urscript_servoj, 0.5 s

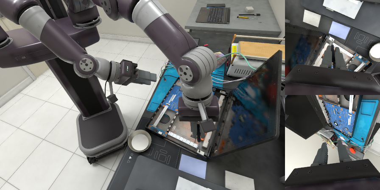R joints -43 44 50 47 112 35 166, 432 326 935, 14 86 -49, -60 -32 -73, 31. L joints 17 76 5 36 0 50 128, 658 377 877, 22 7 -97, -55 -81 -18, 11. Torso joints 736. Camera 811 177 1291, -66 19 -73, 38 92 -10
servoj([-0.7592, 0.7599, 0.8667, 0.8138, 1.9606, 0.6069, 2.8953]) # right
rq_move(171) # right
servoj([0.3040, 1.3298, 0.0836, 0.6255, 0.0003, 0.8675, 2.2284]) # left
rq_move(225) # left
set_torso([0.736])

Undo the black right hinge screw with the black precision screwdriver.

servoj([-0.7599, 0.7575, 0.8687, 0.8147, 1.9623, 0.6066, 2.8935]) # right
servoj([0.3315, 1.0425, 0.2170, 0.8790, 0.0841, 0.7474, 2.1964]) # left
rq_move(255) # left
